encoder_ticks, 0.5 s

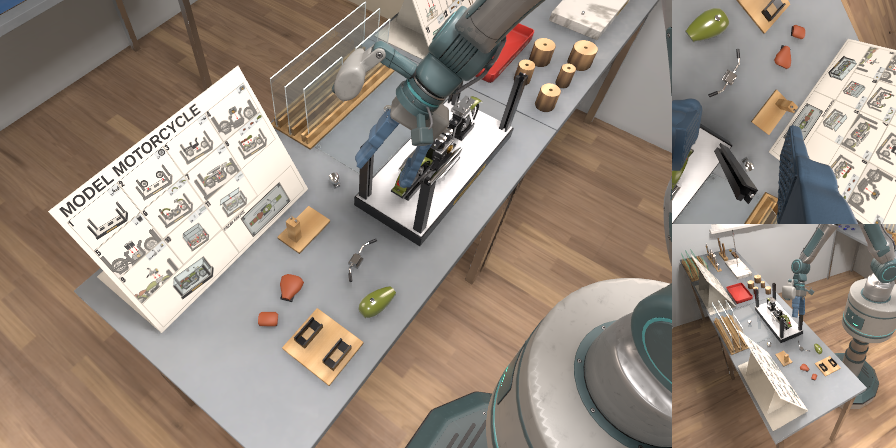R joints 25 31 120 61 37 -14, 537 -89 1005, 34 42 -84, 79 35 50, 68. Torso joints 267. Base. Camera 195 397 1706, 36 -42 -83, -78 -63 -2
2327,2396,3410,2738,2466,1886,68,267,0,0,2048

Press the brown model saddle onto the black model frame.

2125,2516,3313,2483,2419,2081,68,267,0,0,2048
